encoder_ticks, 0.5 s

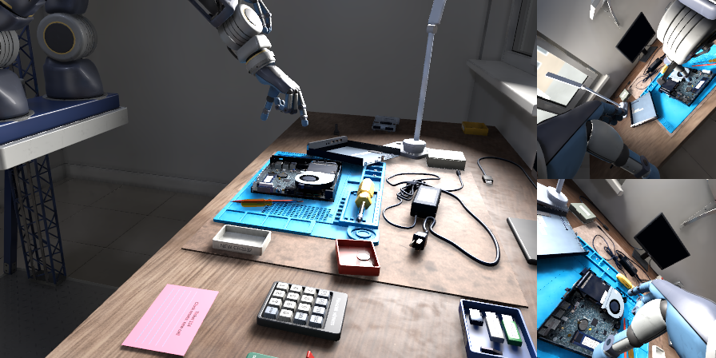R joints -17 44 8 91 114 -29 -90, 797 59 146, 0 0 -100, 97 -23 1, 61, tips 13 -11 103, 13 89 103, 6 37 62, -8 33 55. L joints 17 5 -6 116 32 27 -47, 642 261 327, 0 0 -100, -100 0 0, 81, tips 13 10 103, 18 -89 104, 3 -89 105, -11 -90 102. Torso joints 506. Camera 1026 -882 362, -25 90 -35, 96 28 2
1851,2548,2143,3079,3350,1717,1022,61,13,-11,103,13,89,103,6,37,62,-8,33,55,2240,2108,1980,3370,2409,2359,1512,81,13,10,103,18,-89,104,3,-89,105,-11,-90,102,506

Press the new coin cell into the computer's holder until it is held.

done
